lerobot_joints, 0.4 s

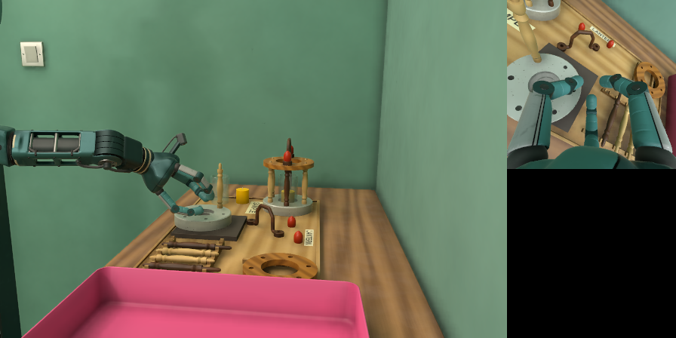R joints -31 -17 106 55 -43 54, 387 242 99, 73 34 -59, 38 -92 -6, 30, tips 0 -24 152, 20 12 153, -20 12 152. Torso joints 775. Base. Camera 849 -670 387, -34 92 -21, 94 35 1
{"j1.pos": -31.2, "j2.pos": -17.4, "j3.pos": 105.9, "j4.pos": 54.9, "j5.pos": -43.4, "j6.pos": 53.8, "grip.pos": 20, "thumb_x.pos": 0.0, "thumb_y.pos": -23.7, "thumb_z.pos": 152.4, "index_x.pos": 20.3, "index_y.pos": 11.7, "index_z.pos": 152.5, "middle_x.pos": -20.1, "middle_y.pos": 11.6, "middle_z.pos": 152.4, "t1.pos": 774.7, "forward.pos": 0.0, "left.pos": 0.0, "turn_left.pos": 0.0}

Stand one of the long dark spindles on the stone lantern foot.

{"j1.pos": -19.2, "j2.pos": -10.2, "j3.pos": 108.6, "j4.pos": 46.0, "j5.pos": -68.6, "j6.pos": 72.7, "grip.pos": 21, "thumb_x.pos": 0.0, "thumb_y.pos": -23.5, "thumb_z.pos": 152.7, "index_x.pos": 20.2, "index_y.pos": 11.5, "index_z.pos": 152.2, "middle_x.pos": -20.4, "middle_y.pos": 11.6, "middle_z.pos": 152.5, "t1.pos": 774.6, "forward.pos": -0.2, "left.pos": 0.0, "turn_left.pos": 0.0}
